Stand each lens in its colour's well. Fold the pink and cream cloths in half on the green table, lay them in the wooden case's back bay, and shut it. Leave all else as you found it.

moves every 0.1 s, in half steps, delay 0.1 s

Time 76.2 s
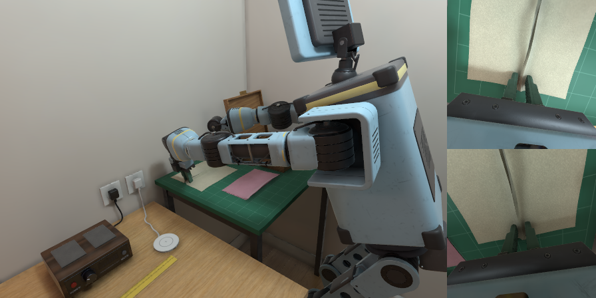C521 R485637544500600500425500566014e557570520 L451638505517597519576500435012e491572437

R501508499499500499493 L500508500500500500494
hold
R501508499499500499495
R501506499 L501506499
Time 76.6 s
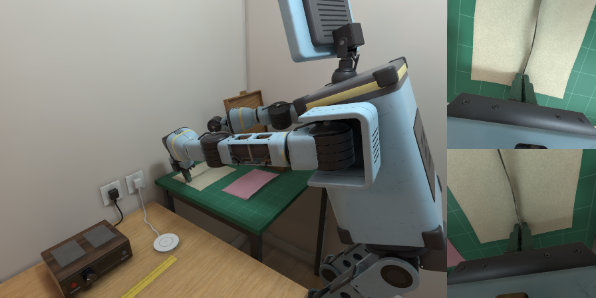C521 R485637544500600500425500566003e557570519 L451638505516597520576500435004e491572436

R500498500e503492514 L501498499
R500482500e508478530 L500484497
R499454501500500500500 L499456499
R499430504 L500430500
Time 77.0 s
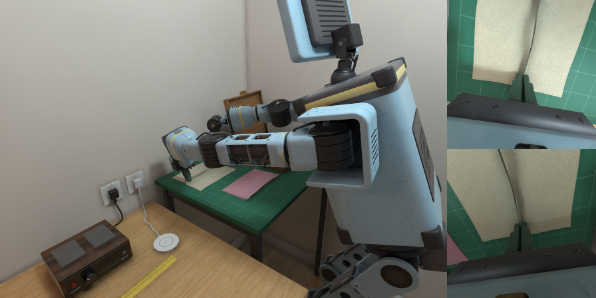C521 R485634544501600500425501566003e558568522 L451636505517597519576500435004e489572435

R504418507 L504418504500502497500
R507410513 L506412508
R513408521 L512410517
R519416524 L519418521
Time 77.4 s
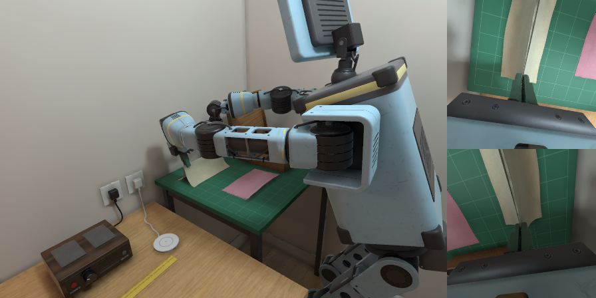C521 R486615546500600500424500566003e561555531 L452617507518596520576499434004e487563434

R526436522 L527438518
R533466518 L533466512
R538500506 L538502504
R544528495 L544530492
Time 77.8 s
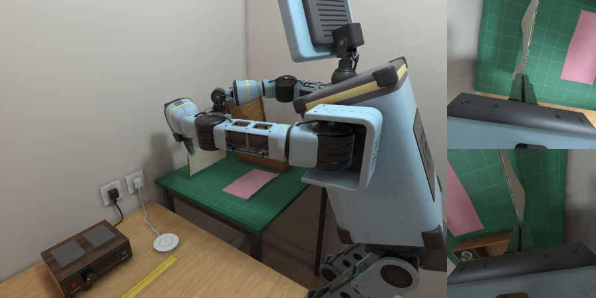C521 R492604550500600500425500566003e567545540 L458606510518596520575500434004e487556434

R548546485 L548548482
R549554478 L548554477
R548556474 L546560470
R546558470e526502525 L545562465
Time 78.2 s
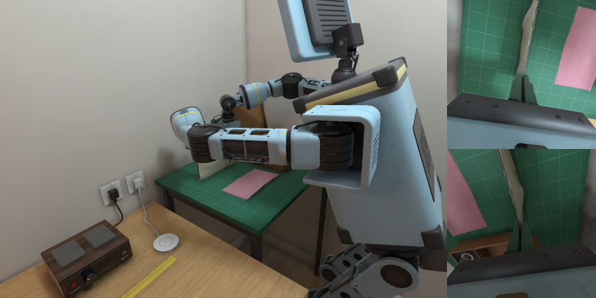C521 R503614546500600500425500566003e576544551 L469615507517597520576500434004e483561424

R545558465 L543560464
R543556464 L543560461
R543552461500498500500 L543556458
R543548464 L543550461
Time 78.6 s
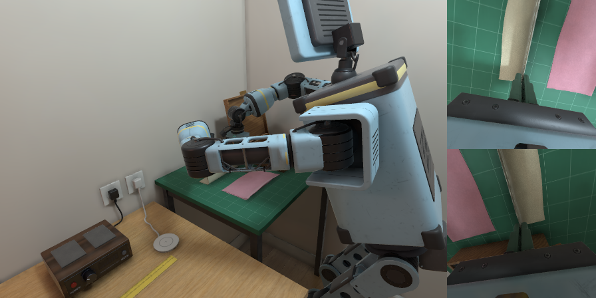C521 R514628537500600500424500565003e582545556 L479629498517596520576500434004e479570411

R539538465 L539540465
R533530471 L533532468
R524520481 L522520477
R514512488 L514514486
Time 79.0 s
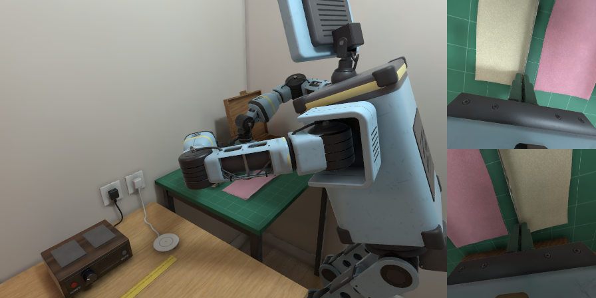C521 R521634532500600500424500565003e584546558 L486636492517596520576500434004e479573406

R508506494 L507508493
hold
hold
hold
R499498501500500500527 L500498500500500500526
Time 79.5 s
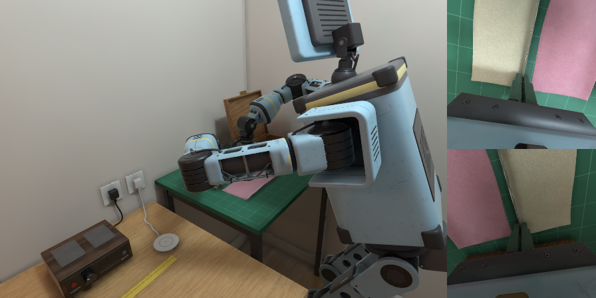C521 R522635530500600499424501565003e585547558 L488637491518596520575500434004e479574404

R499496501 L499496499
R500494500 L500494500
R500494500500500500507 L501494501500500500505
R501490499 L503490500
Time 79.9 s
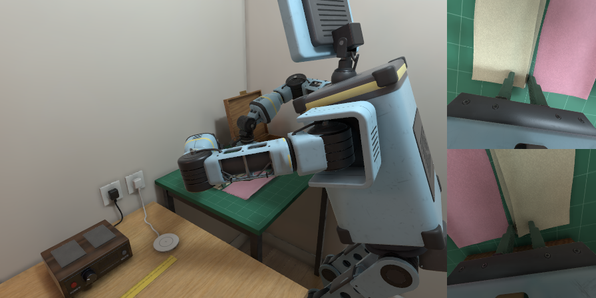C521 R522635531500600499424501565030e585546558 L487636491518596520576500434030e478573404

R503484497500500500505 L503484497500500500505
R508474491 L508474491
R515466484500500500504 L518466484500500500504
R529464473e514464503 L531464474
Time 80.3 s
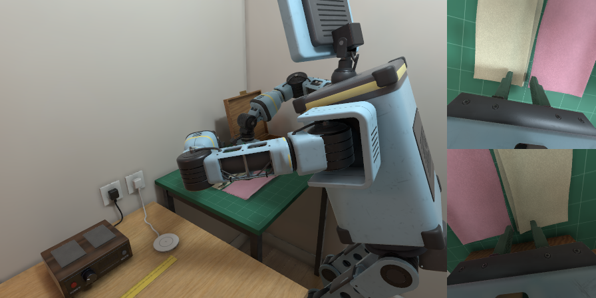C521 R523631530500600499424501565037e586544559 L489633490518596520576500434037e478572403

R546470461 L543470461e492478468
R559480448 L560482447
R568492438 L571492438497500500503
R570498437 L571500438
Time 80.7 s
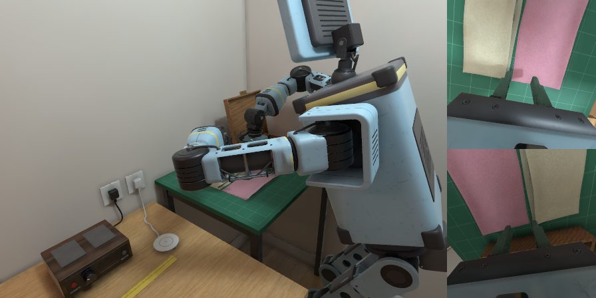C521 R534625520500600500424500565041e591536560 L500626480517596520576500435044e477568393

R567506442501500499503e500482494 L567508442
R554516452 L557516452500500500500
R540524464 L542524465
R525532480 L524532478
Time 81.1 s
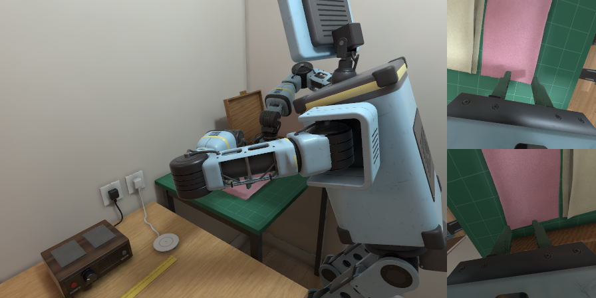C521 R546626509500600501424500565044e590534559 L513627470516597520576500435044e477569387

R511532491 L511530491
R503524497 L503524497
R500516500 L500516500
hold
